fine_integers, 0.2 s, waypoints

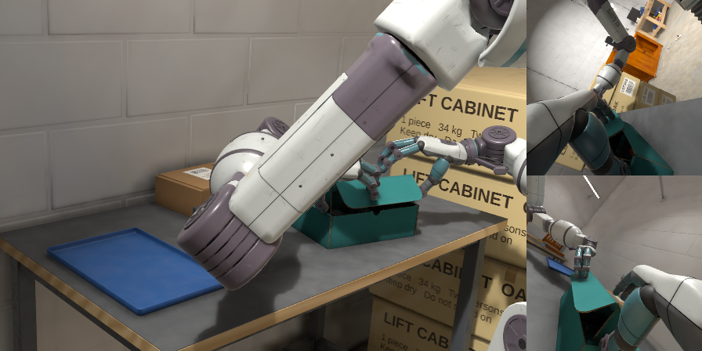R 624 -50 129, 19 63 -75, 16 74 66, 88, tips 21 4 153, 30 113 154, 6 113 154. L 540 122 118, 44 -46 -77, 27 89 -37, 91, tips 21 -3 153, 30 -114 154, 6 -115 154. Base. Camera -784 747 571, 92 -29 -27, -29 -96 6
62376,-5002,12885,3307,28059,10482,8830,2054,425,15318,3024,11288,15449,595,11302,15431,53977,12241,11783,2247,25463,-6033,9081,2066,-288,15319,2960,-11366,15438,593,-11451,15379,0,0,0

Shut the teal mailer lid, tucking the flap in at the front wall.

62535,-4777,12521,3463,27880,10649,9424,2356,-170,15319,3049,11325,15448,597,11299,15432,54647,12046,10553,1464,26431,-4520,10320,2881,862,15198,2967,-11263,15445,567,-11316,15406,3,6,4
